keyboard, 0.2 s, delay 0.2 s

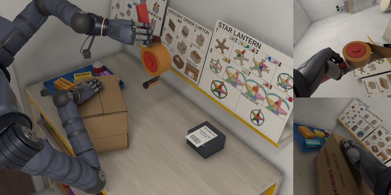R -253 1008 1229, 13 94 32, 35 -34 87, 32, tips 55 104 74, 26 147 93, 5 156 98, -17 147 96, -40 123 85. L 3 636 1119, 81 34 48, -56 18 81, 15, tips 17 -30 124, 19 -61 125, 4 -60 125, -12 -58 122, -27 -57 109. Base. Camera 1993, 0 62 78, 100 0 0

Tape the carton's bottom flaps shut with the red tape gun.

R> x17 index 0 -1 0 ring 0 0 1 L> x15 ring -1 2 -1 little -1 -1 0
